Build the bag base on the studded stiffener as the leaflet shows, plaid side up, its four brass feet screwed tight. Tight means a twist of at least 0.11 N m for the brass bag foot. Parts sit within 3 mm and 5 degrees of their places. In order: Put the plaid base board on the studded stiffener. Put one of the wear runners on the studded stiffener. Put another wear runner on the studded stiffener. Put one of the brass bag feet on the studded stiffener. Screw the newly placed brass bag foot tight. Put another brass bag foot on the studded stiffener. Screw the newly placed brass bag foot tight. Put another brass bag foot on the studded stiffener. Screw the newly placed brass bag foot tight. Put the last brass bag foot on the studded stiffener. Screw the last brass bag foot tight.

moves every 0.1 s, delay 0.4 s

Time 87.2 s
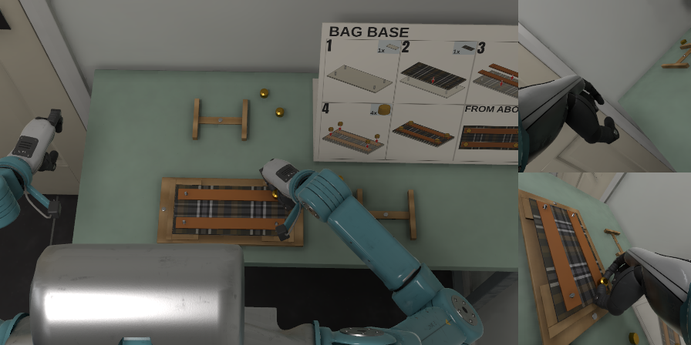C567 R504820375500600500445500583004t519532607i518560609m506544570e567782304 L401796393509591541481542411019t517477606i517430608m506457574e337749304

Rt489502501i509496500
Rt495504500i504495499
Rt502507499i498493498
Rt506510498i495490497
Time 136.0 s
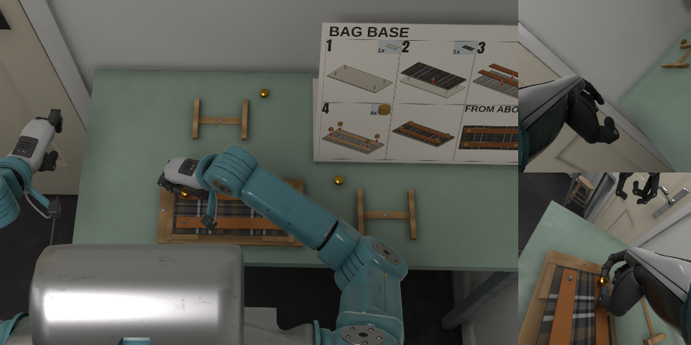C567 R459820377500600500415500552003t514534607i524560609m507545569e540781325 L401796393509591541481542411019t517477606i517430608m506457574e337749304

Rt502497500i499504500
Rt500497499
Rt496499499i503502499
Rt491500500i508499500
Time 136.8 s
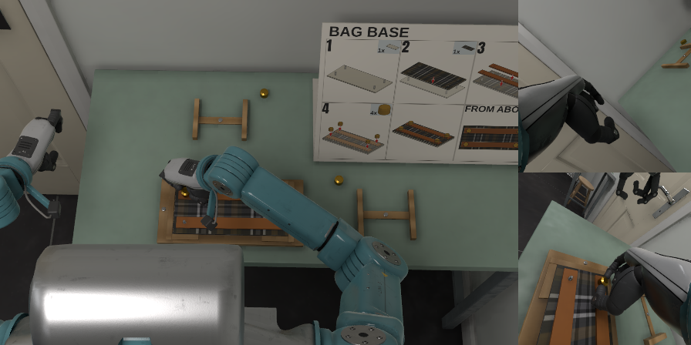C567 R459820376500600500415500552009t519530606i519564608m507545569e540782325 L401796393509591541481542411019t517477606i517430608m506457574e337749304

Rt506509497i495491497
Rt506506498
Rt506505498i495493497
Rt507505497i495493496
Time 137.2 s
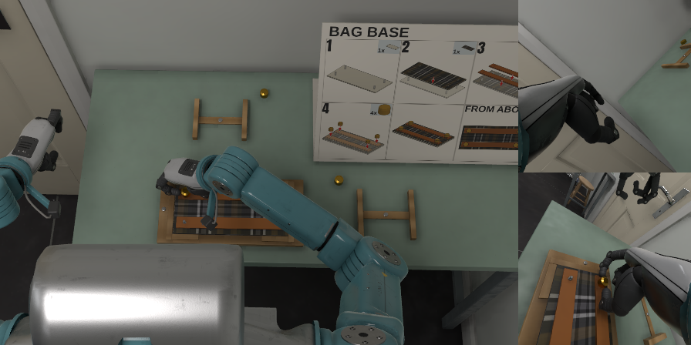C567 R459820377500600500415500552004t507533607i529560608m507545569e540782325 L401796393509591541481542411019t517477606i517430608m506457574e337749304

Rt507505497i495493496
Rt508506496i496493495
Rt508506496i496493495
Rt508507496i496492496
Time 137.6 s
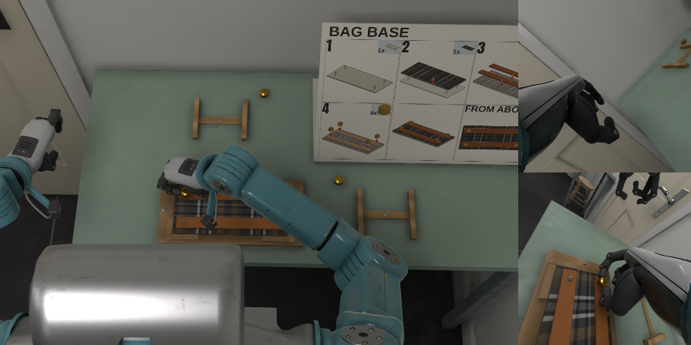C567 R459820377500600500415500552001t510536606i527558609m507545569e540781325 L401796393509591541481542411019t517477606i517430608m506457574e337749304

hold
Rt505508496
Rt502499499i499500499
Rt502498499i500504499
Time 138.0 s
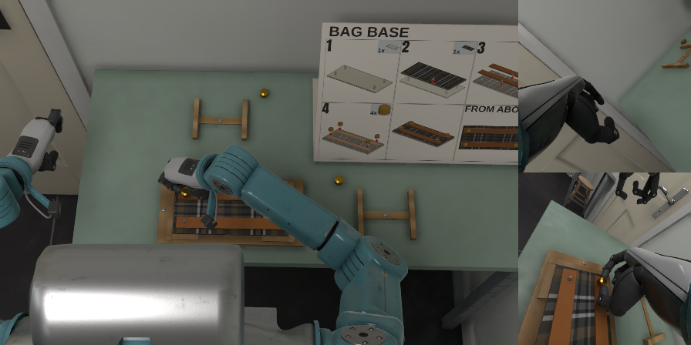C567 R459820377500600500415500552004t514534607i522560609m507545569e540781325 L401796393509591541481542411019t517477606i517430608m506457574e337749304

Rt501497499i499504499
Rt498498500i502503500
Rt492500500i506500500
Rt488501500i510498500
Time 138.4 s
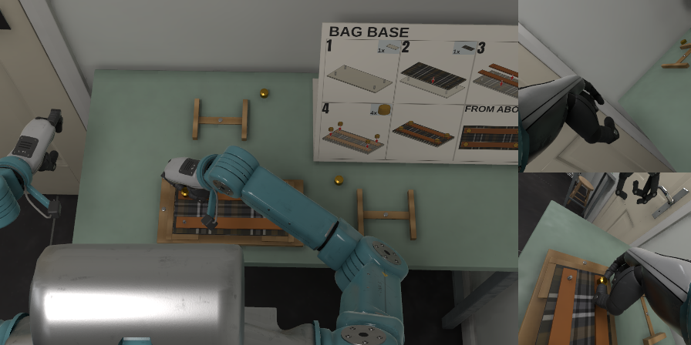C567 R460820377500600500415500552005t520533606i518560609m507545569e540782325 L401796393509591541481542411019t517477606i517430608m506457574e337749304

Rt489502500i509496500
Rt495503500i505495499
Rt502507499i499493498
Rt505510498i495491497
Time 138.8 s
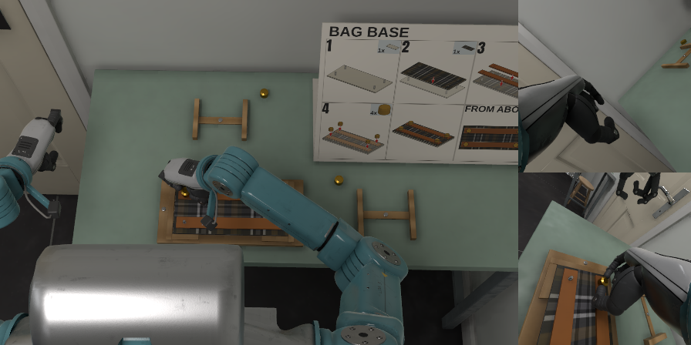C567 R459820376500600500415500552009t517530606i520564608m507545569e540782325 L401796393509591541481542411019t517477606i517430608m506457574e337749304

Rt507507498i495492497
hold
Ri495493497
Rt506506497i495493496
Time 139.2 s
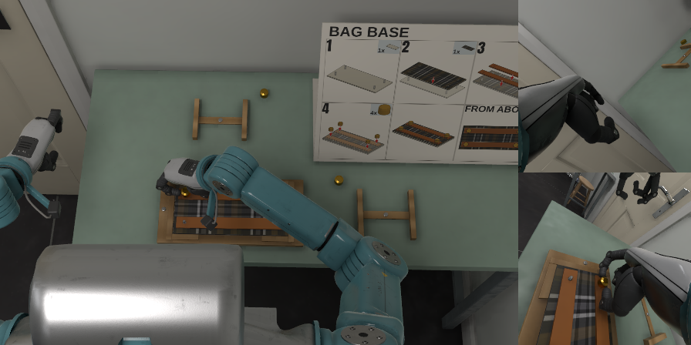C567 R459820377500600500415500552003t508534606i529559607m507545569e540782325 L401796393509591541481542411019t517477606i517430608m506457574e337749304

Rt507506497i495493496
Rt507506497i496493496
Rt507507496i496492495
Rt507507496i497492496
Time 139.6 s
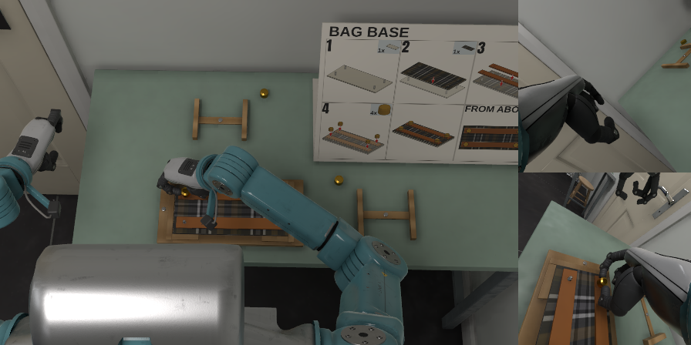C567 R459819377500600500415500552002t511535606i527559608m507545569e540781325 L401796393509591541481542411019t517477606i517430608m506457574e337749304

hold
Rt503499499i499499499
Rt502498499i499502499
Rt501497500i499504500
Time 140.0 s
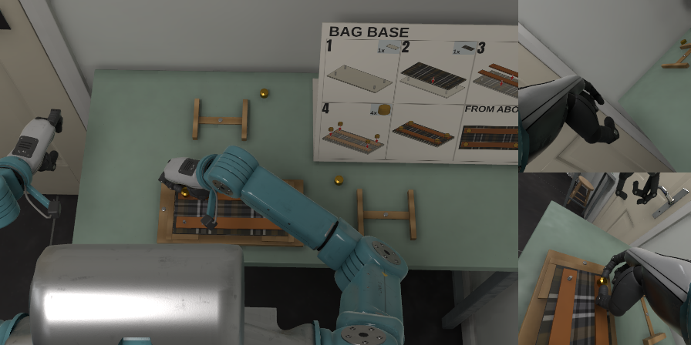C567 R459819377500600500415500552004t515534607i521560609m507545569e540781325 L401796393509591541481542411019t517477606i517430608m506457574e337749304

Rt499498500i500503500
R499500500t495499500i505502500
Rt490501500i509499500
Rt489502500i511497500
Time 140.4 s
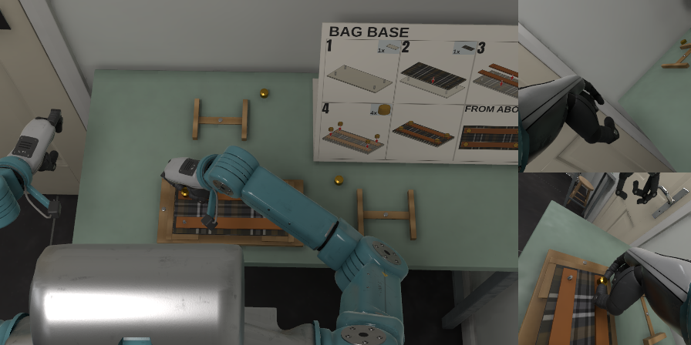C567 R460820377500600500415500552006t520532606i518561608m507545569e540782325 L401796393509591541481542411019t517477606i517430608m506457574e337749304

Rt492503500i506495499
Rt499505499i501493498
Rt504508498i496491497
Rt506509498i495491497
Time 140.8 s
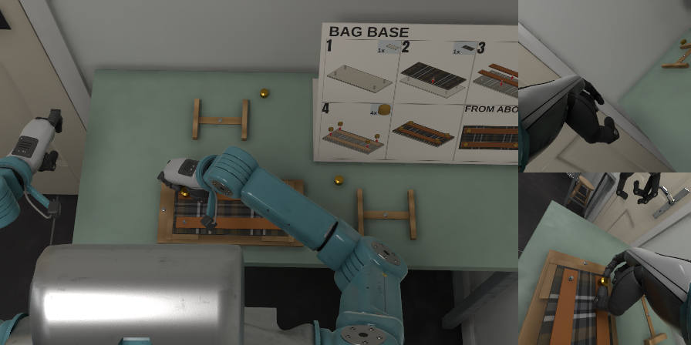C567 R459820377500600500415500552009t515530606i523564608m507545569e539782325 L401796393509591541481542411019t517477606i517430608m506457574e337749304

Rt506506499
Rt506506498i495493497
Rt507505497
Rt507506497i494493496
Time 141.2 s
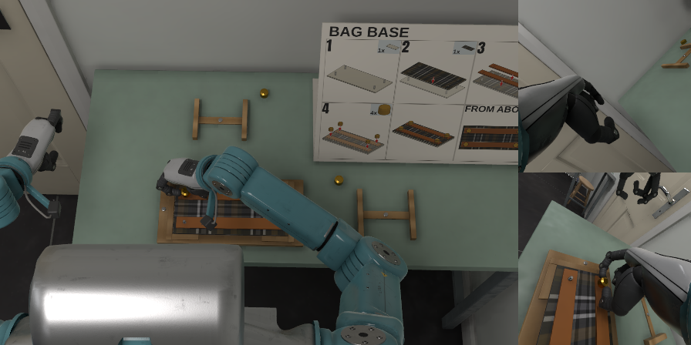C567 R459820377500600500415500552001t509535605i528558607m507545569e539782325 L401796393509591541481542411019t517477606i517430608m506457574e337749304

Rt508506496i495493495
Rt507507496i495493495
Rt507507496
hold
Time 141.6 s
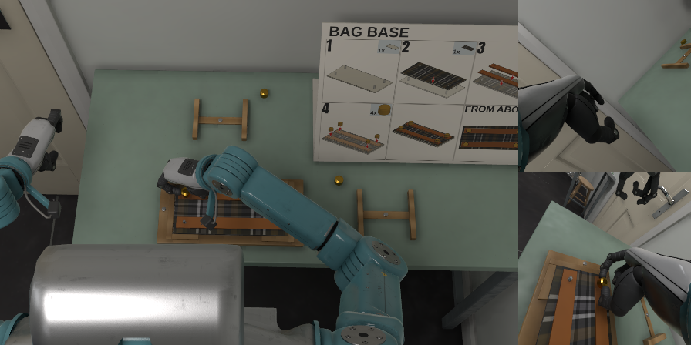C567 R459819377500600500415500552002t511535607i526558609m507545569e539781325 L401796393509591541481542411019t517477606i517430608m506457574e337749304

Rt504508496i500492496
Rt501499500i499501500
Rt501498499i499504500
Rt500497500i499505500
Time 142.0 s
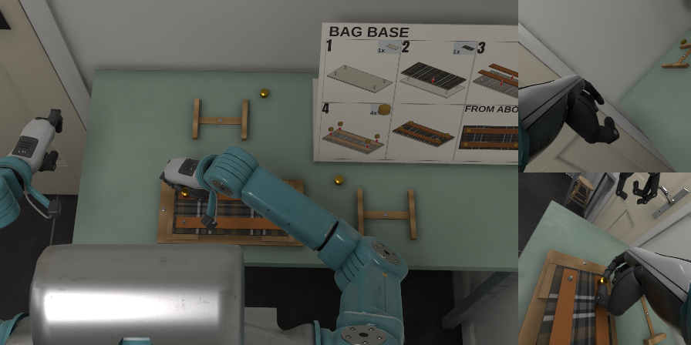C567 R459820377500600500415500552004t517533607i519560609m507545569e540782325 L401796393509591541481542411019t517477606i517430608m506457574e337749304

Rt497498500i503503500
R500500500t492500500i508500500
Rt489502500i511497500
Rt490503500i508495500
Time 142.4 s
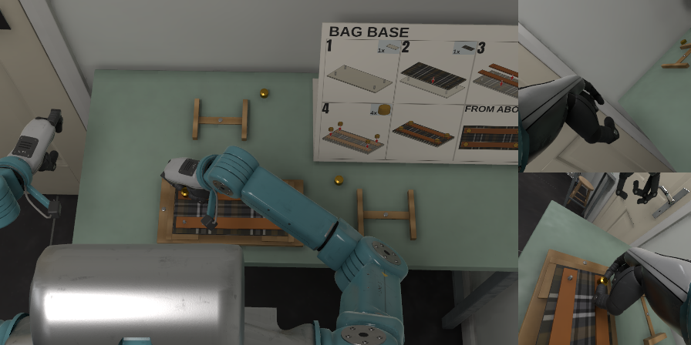C567 R459820377500600500415500552006t520532606i518562608m507545569e540782325 L401796393509591541481542411019t517477606i517430608m506457574e337749304

Rt496504500i503494499
Rt502507498i497492497
Rt506509497i495491496
Rt506507498
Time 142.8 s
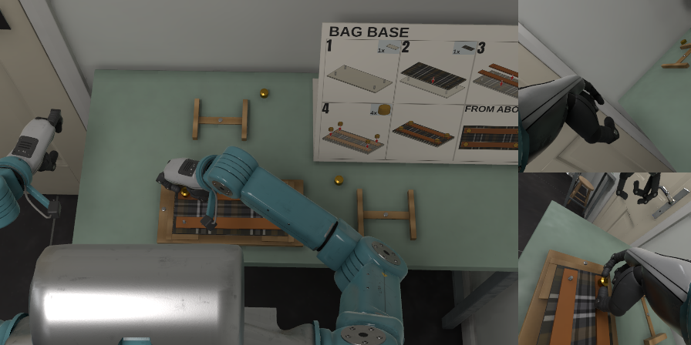C567 R459820377500600500415500552008t512531606i525564609m507545569e539782325 L401796393509591541481542411019t517477606i517430608m506457574e337749304

Ri495493497
Rt506505498
Rt507505497i495493496
Rt507506497i495493496
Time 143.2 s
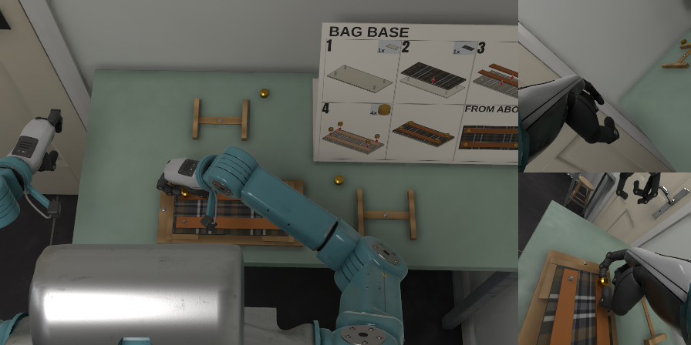C567 R459820377500600500415500552001t509536606i528558608m507545569e539782325 L401796393509591541481542411019t517477606i517430608m506457574e337749304

Rt507506496
Rt507507496i496492495
Rt507507496i498492496
hold
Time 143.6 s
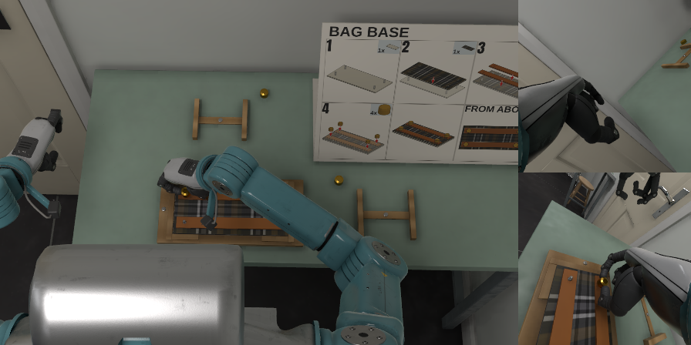C567 R459820377500600500415500552002t512535607i525559609m507545569e540782325 L401796393509591541481542411019t517477606i517430608m506457574e337749304

Rt503499499i500500499
Rt502498499i499503499
Rt502497499i499504499
Rt499498500i501503500
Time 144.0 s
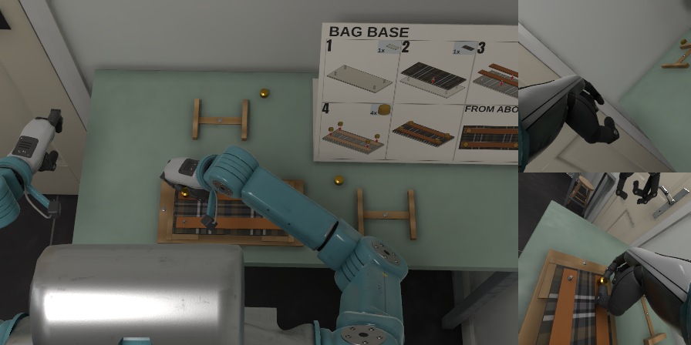C567 R459820377500600500415500552004t517533607i518560609m507545569e540782325 L401796393509591541481542411019t517477606i517430608m506457574e337749304

Rt494500500i506501500
Rt489501500i510498500
Rt488502500i510496500
Rt493503500i505495500
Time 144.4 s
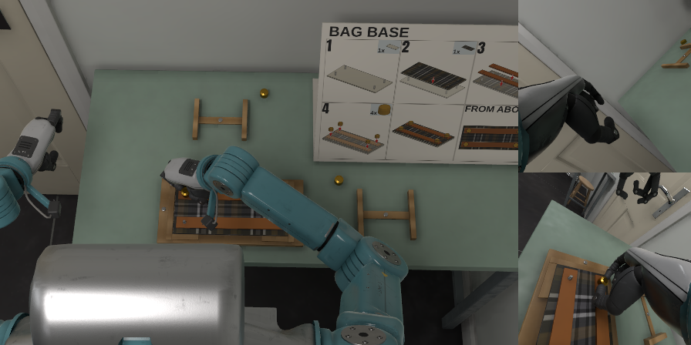C567 R459820377500600500415500552008t520531606i518563608m507545569e540782325 L401796393509591541481542411019t517477606i517430608m506457574e337749304

Rt500506499i499493498
Rt505509498i495491497
Rt506509498i495491497
Rt506506499i496493497
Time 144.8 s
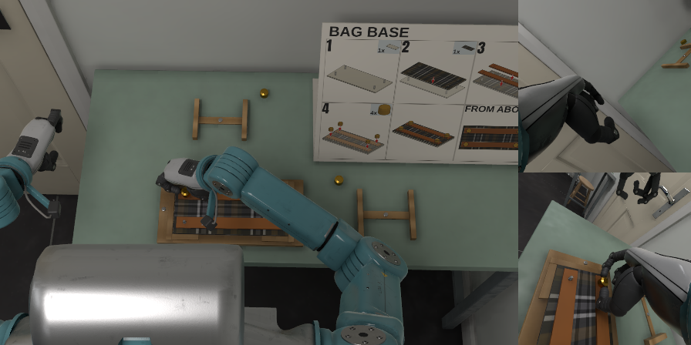C567 R459820376500600500415500552007t510531606i527562608m507545569e540782325 L401796393509591541481542411019t517477606i517430608m506457574e337749304

Rt506506498i495493496
Rt507505497
Rt508505496i495493495
Rt508506496i495493495
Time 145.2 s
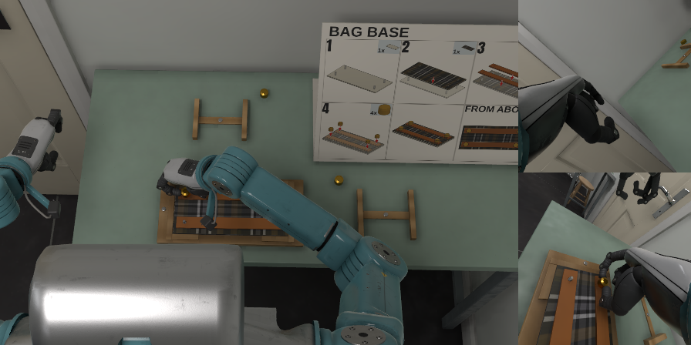C567 R459820377500600500415500552001t509536606i527558608m507545569e539782325 L401796393509591541481542411019t517477606i517430608m506457574e337749304

Rt507507496
Rt506507496i497492496
Rt505507496
hold
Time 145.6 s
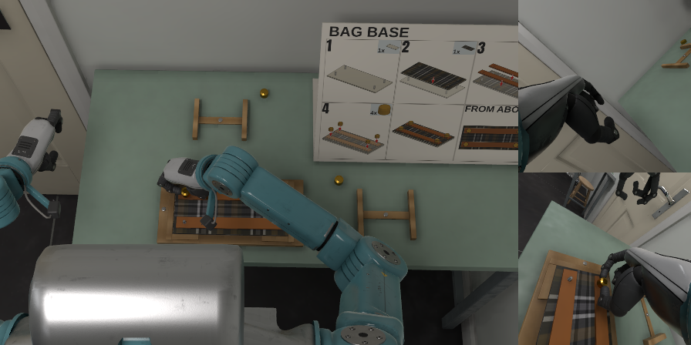C567 R459819377500600500415500552003t512534607i525559609m507545569e539781325 L401796393509591541481542411019t517477606i517430608m506457574e337749304

Rt502499499i499502499
Rt502497500i499504500
Rt500497500
Rt495498500i503502500
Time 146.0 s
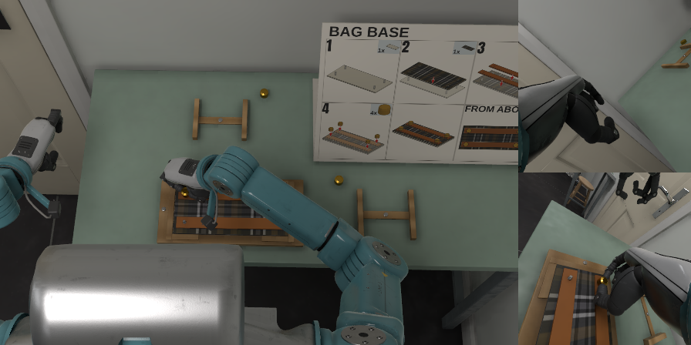C567 R459820377500600500415500552004t519533606i519560609m507545569e540782325 L401796393509591541481542411019t517477606i517430608m506457574e337749304

Rt490500500i508500499
Rt488502500i510497499
Rt492503500i508496500
Rt498505499i502494499
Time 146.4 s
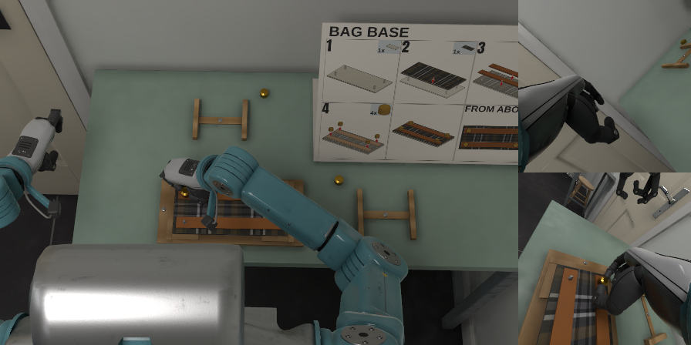C567 R459820377500600500415500552008t520531606i518564609m507545569e540782325 L401796393509591541481542411019t517477606i517430608m506457574e337749304

Rt503508499i496492498
Rt505510498i494490497
Rt506506498i496493497
Ri496493497
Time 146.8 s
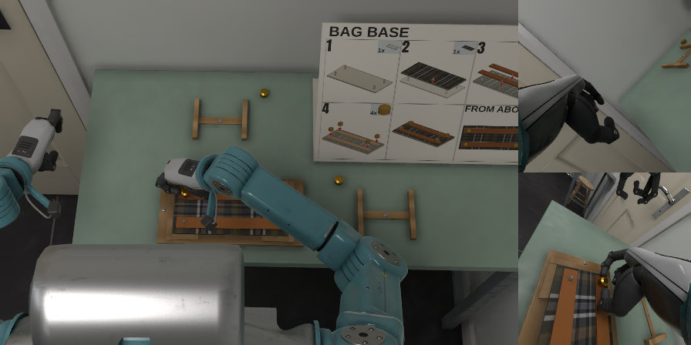C567 R459820377500600500415500552006t508532606i528562608m507545569e540782325 L401796393509591541481542411019t517477606i517430608m506457574e337749304

Rt507505497i496493496
Rt507506497i495493496
Rt507506497
Rt507506496i495493495
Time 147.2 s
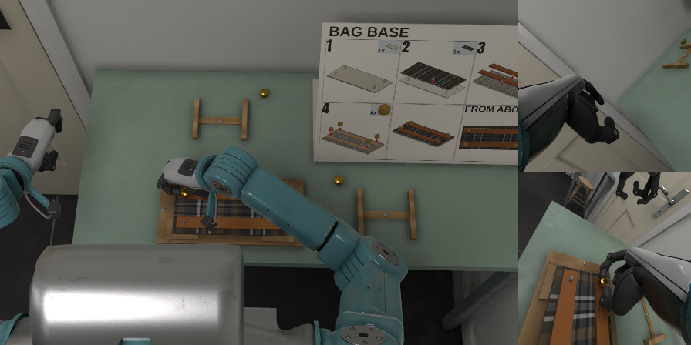C567 R459820376500600500415500552001t509536606i527558609m507545569e539782325 L401796393509591541481542411019t517477606i517430608m506457574e337749304

Rt507507496
Rt507507496i498492496
hold
Rt502499500i499500500
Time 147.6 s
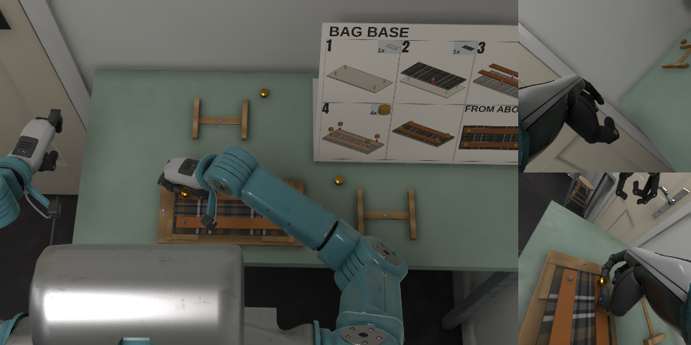C567 R459820377500600500415500552003t513534607i523560609m507545569e539781325 L401796393509591541481542411019t517477606i517430608m506457574e337749304

Rt502498499i499503499
Rt502497499i499504499
Rt498498499i501503499
Rt492499500i506501500
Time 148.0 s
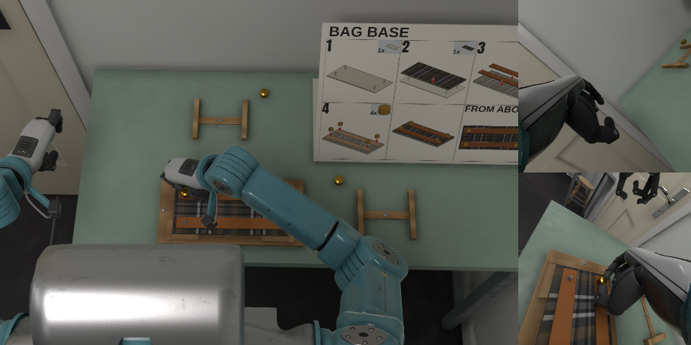C567 R459820377500600500415500552004t519533606i519560609m507545569e540782325 L401796393509591541481542411019t517477606i517430608m506457574e337749304

Rt489501500i510498500
Rt490502500i510496500
Rt495504500i505495499
Rt501507499i498492498
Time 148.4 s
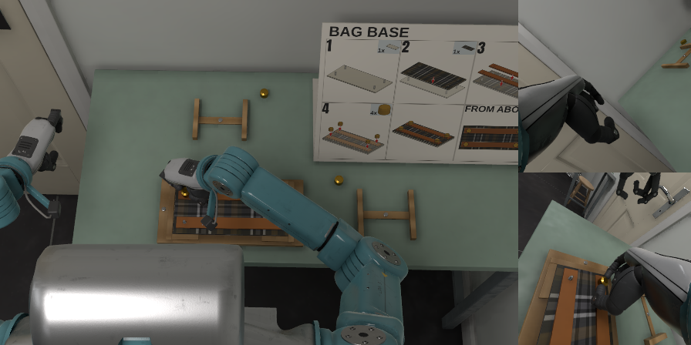C567 R459820376500600500415500552009t520530605i518564608m507545569e540782325 L401796393509591541481542411019t517477606i517430608m506457574e337749304

Rt505510498i495491497
Rt507507499i495492498
Rt506506498
Rt507506497i496493496
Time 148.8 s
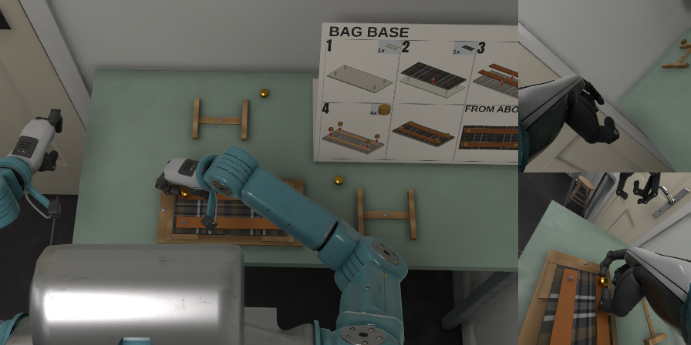C567 R459820377500600500415500552006t508532606i529561608m507545569e540782325 L401796393509591541481542411019t517477606i517430608m506457574e337749304

Ri495494496
Rt508506497
Rt508506497i495493496
Rt508507496i496493496
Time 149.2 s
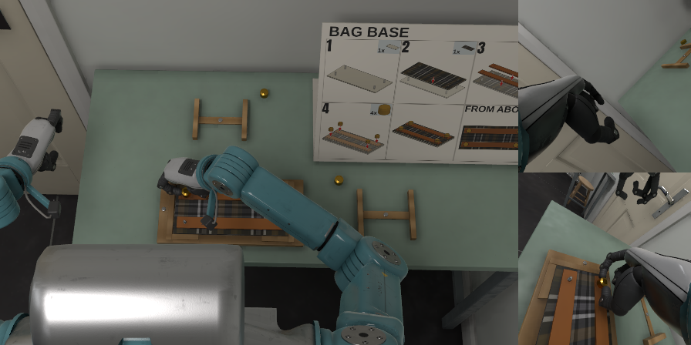C567 R459820377500600500415500552001t510535607i527558609m507545569e540781325 L401796393509591541481542411019t517477606i517430608m506457574e337749304

Rt508507496
hold
Rt503499499i499500499
Rt502498499i499503499
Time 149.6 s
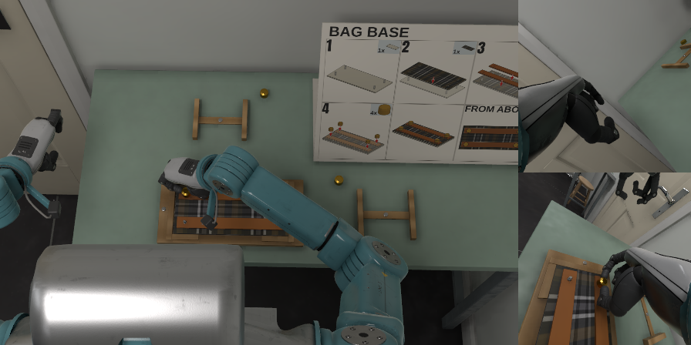C567 R459819377500600500415500552003t513534607i522560609m507545569e540781325 L401796393509591541481542411019t517477606i517430608m506457574e337749304

R499501499t502497500i499505500
Rt499498500i500503500
Rt495499500i505501500
Rt490501500i509498500
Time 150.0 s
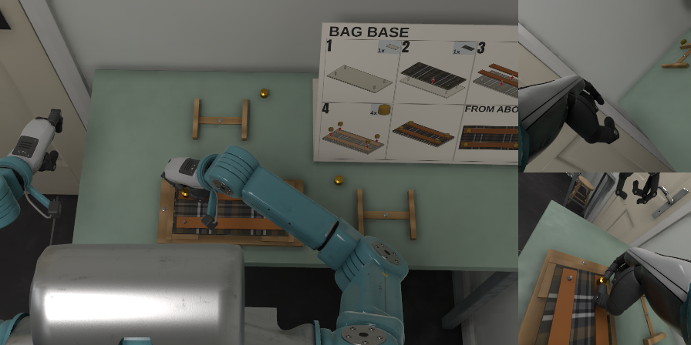C567 R460820377500600500415500552005t519533606i518560608m507545569e540781325 L401796393509591541481542411019t517477606i517430608m506457574e337749304

Rt488502500i510497500
Rt492503500i506496500
Rt499506499i501494499
Rt504509498i496491497
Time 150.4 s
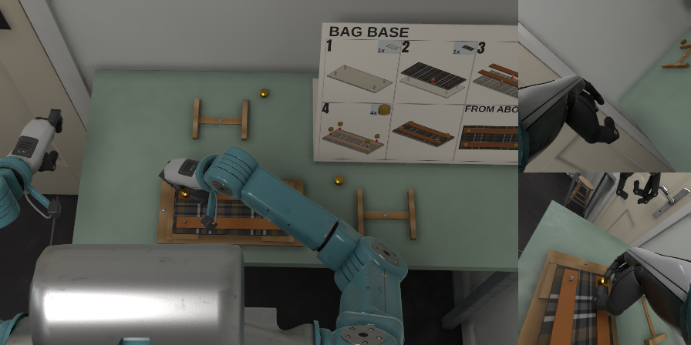C567 R459820376500600500415500552010t518530606i519564608m507545569e540782325 L401796393509591541481542411019t517477606i517430608m506457574e337749304

Rt506510497i495491496
Rt506506498i496493497
hold
Rt507505497i495493496
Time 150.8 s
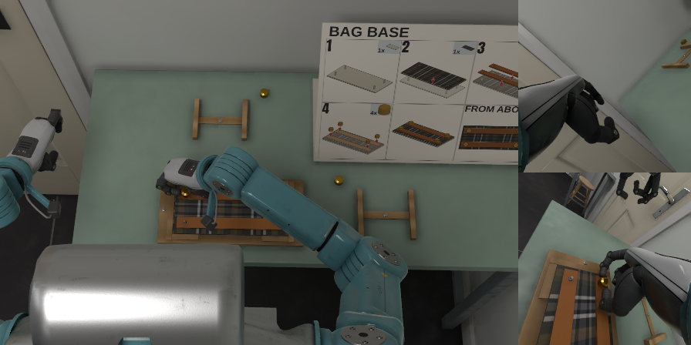C567 R459820377500600500415500552004t508533606i528560608m507545569e540782325 L401796393509591541481542411019t517477606i517430608m506457574e337749304

Rt507505497
Rt508506497i495493496
Rt507507496i496493496
Rt507507496i496492496
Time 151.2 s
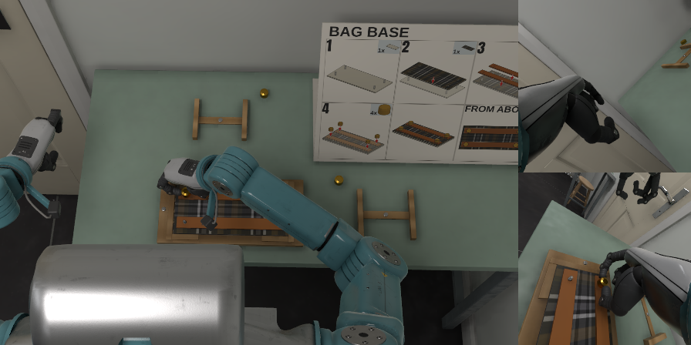C567 R459820377500600500415500552001t510535606i527558609m507545569e540782325 L401796393509591541481542411019t517477606i517430608m506457574e337749304

Ri498492496
Rt505508496
Rt503499499i500501499
Rt503498499i499504499
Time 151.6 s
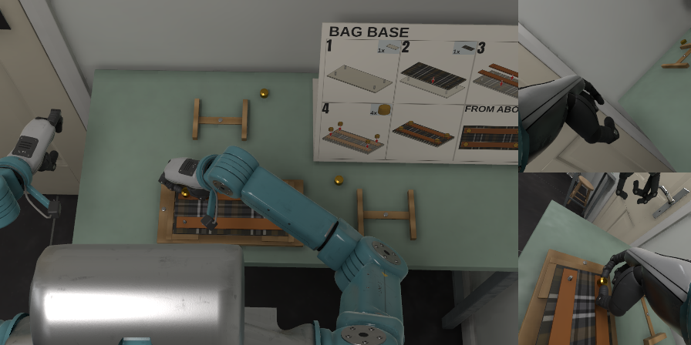C567 R459820377500600500415500552004t515534607i522560609m507545569e540782325 L401796393509591541481542411019t517477606i517430608m506457574e337749304

Rt501497499i499505499
Rt497498500i502503500
Rt491500500i507500500
Rt488502500i510497500
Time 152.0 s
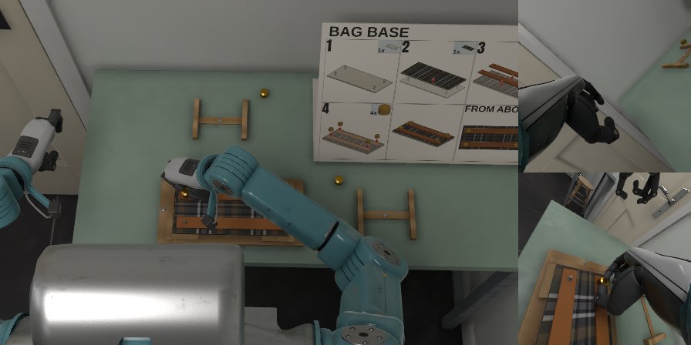C567 R459820377500600500415500552005t519532607i518560609m507545569e540782325 L401796393509591541481542411019t517477606i517430608m506457574e337749304

Rt491503500i509495500
Rt496504500i503494500
Rt503507499i498492498
Rt506509498i495491497
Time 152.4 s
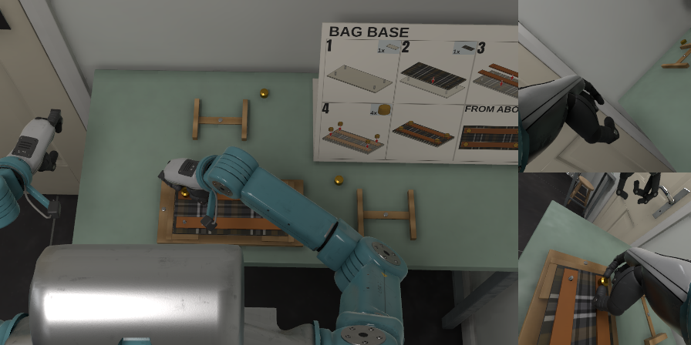C567 R459820376500600500415500552010t516530606i521565608m507545569e540782325 L401796393509591541481542411019t517477606i517430608m506457574e337749304

Rt506507498
Rt506506498i495493497
Rt506505497i495493496
Rt507505497
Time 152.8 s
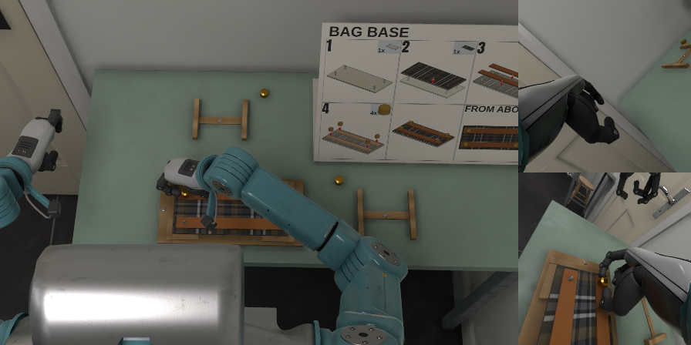C567 R459820377500600500415500552002t508535606i528558608m507545569e539782325 L401796393509591541481542411019t517477606i517430608m506457574e337749304

Rt507506496i495493495
Rt508506496
Rt508507496i496492495
Rt507507496i498492496
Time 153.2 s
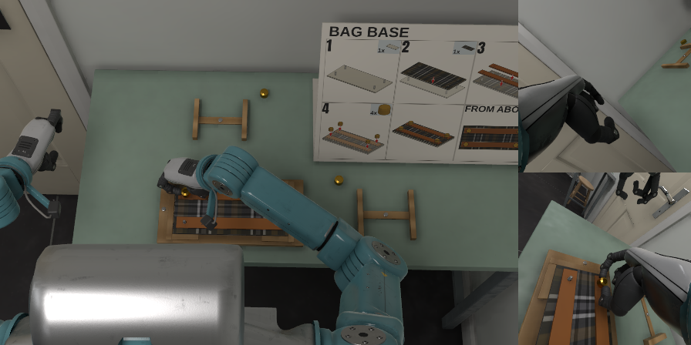C567 R459820377500600500415500552001t510535607i526559609m507545569e539782325 L401796393509591541481542411019t517477606i517430608m506457574e337749304

Rt506507496
Rt503499500i499500500
Rt502498499i499503499
Rt501497499i499504499
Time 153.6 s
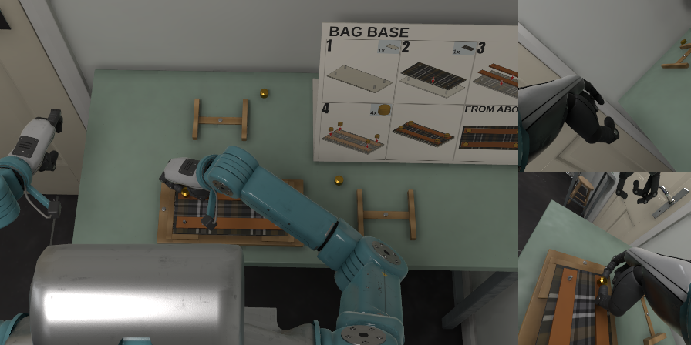C567 R459820377500600500415500552004t516534607i521560609m507545569e540782325 L401796393509591541481542411019t517477606i517430608m506457574e337749304

Rt499498499i501503499
Rt493499500i505501500
Rt489501500i509498500
Rt489502500i510496500
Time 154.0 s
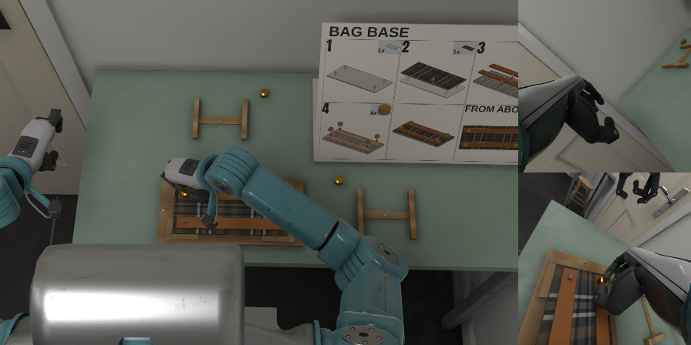C567 R460820377500600500415500552006t520532606i518562609m507545569e540782325 L401796393509591541481542411019t517477606i517430608m506457574e337749304

Rt494503500i506495500
Rt500506500i500493499
Rt504509498i495491497
Rt505509498i494491497
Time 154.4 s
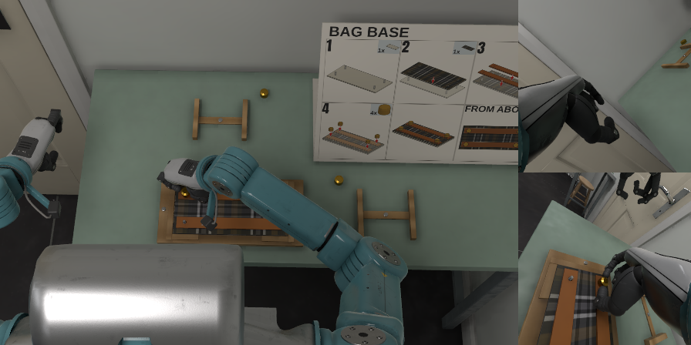C567 R459820376500600500415500552009t514530606i523564608m507545569e540782325 L401796393509591541481542411019t517477606i517430608m506457574e337749304

Rt506506498i495493497
Ri496493496
Rt507506497i496493496
Rt507506496i495493495
